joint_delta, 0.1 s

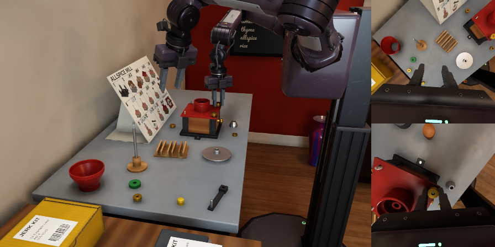R joints 109 36 -114 123 -71 8 53, 375 -119 107, -2 1 -100, -86 -51 1, 23. L joints 152 63 -133 111 -76 27 -93, 477 296 303, 24 -19 -95, -73 -68 -5, 40. Torso joints 703. Base. Camera 253 1127 553, 19 -90 -40, -98 -21 -1

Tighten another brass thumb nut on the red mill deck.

R504493496494499500800477 L500499500499500501500500 B500500500
